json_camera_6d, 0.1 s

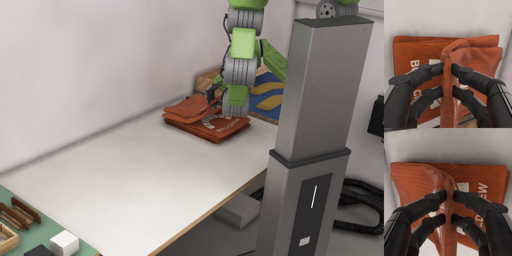R 201 -173 2199, -39 68 62, 71 65 -28, 2, tips 20 -6 146, 18 12 146, -18 9 146, -18 -10 146. L 93 -111 2061, -39 68 62, -70 -66 28, 2, tips 17 8 146, 18 -10 144, -18 -9 145, -18 9 146. Base. Camera 1776, 6 -89 -44
{"right": {"position": [0.201, -0.173, 2.199], "rotation": [0.592, -0.333, 0.734, 0.708, 0.650, -0.276], "gripper": 0.002, "thumb": [0.020, -0.006, 0.146], "index": [0.018, 0.012, 0.146], "middle": [-0.018, 0.009, 0.146], "ring": [-0.018, -0.010, 0.146]}, "left": {"position": [0.093, -0.111, 2.061], "rotation": [-0.595, 0.331, -0.732, -0.704, -0.655, 0.275], "gripper": 0.002, "thumb": [0.017, 0.008, 0.146], "index": [0.018, -0.010, 0.144], "middle": [-0.018, -0.009, 0.145], "ring": [-0.018, 0.009, 0.146]}, "base": [0.000, 0.000, 0.000]}

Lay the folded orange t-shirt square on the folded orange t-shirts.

{"right": {"position": [0.207, -0.158, 2.200], "rotation": [0.590, -0.335, 0.735, 0.709, 0.650, -0.273], "gripper": 0.000, "thumb": [0.019, 0.024, 0.125], "index": [0.018, -0.032, 0.115], "middle": [-0.018, -0.033, 0.115], "ring": [-0.018, 0.033, 0.115]}, "left": {"position": [0.098, -0.097, 2.063], "rotation": [-0.589, 0.340, -0.733, -0.712, -0.648, 0.271], "gripper": 0.000, "thumb": [0.018, -0.022, 0.126], "index": [0.018, 0.030, 0.116], "middle": [-0.018, 0.032, 0.115], "ring": [-0.018, -0.033, 0.114]}, "base": [0.000, 0.000, 0.000]}
